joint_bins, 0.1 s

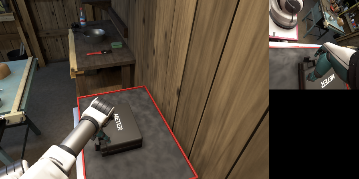R joints -17 -49 -69 126 -23 67 -92, 347 -438 1067, 0 -33 -94, 67 70 -25, 52, tips 15 0 124, 15 91 125, 6 44 74, -10 40 66. Camera -187 -434 1731, 76 -23 -61, -29 -96 0

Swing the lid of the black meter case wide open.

136 128 131 132 130 119 136 122 128 128 128 128 127 128 128 128 128 128 128 128
